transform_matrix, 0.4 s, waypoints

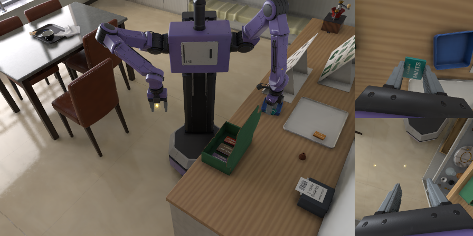R 404 -212 187, 0 0 -100, 0 100 0, 59. L 323 392 96, 0 1 -100, -77 64 0, 44. Base. Camera 1453 -12 1174, -70 -7 -71, -5 100 -6
right matrix: -1.000 0.002 0.003 0.404 0.002 1.000 0.003 -0.212 -0.003 0.003 -1.000 0.187; gripper: 0.059
left matrix: -0.640 -0.769 0.001 0.323 -0.769 0.640 0.008 0.392 -0.006 0.004 -1.000 0.096; gripper: 0.044
base: 0.000 0.000 0.000

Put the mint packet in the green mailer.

right matrix: -1.000 0.002 0.003 0.404 0.002 1.000 0.005 -0.212 -0.003 0.005 -1.000 0.187
left matrix: -0.601 -0.799 0.003 0.374 -0.799 0.601 0.002 0.250 -0.003 -0.001 -1.000 0.116; gripper: 0.034
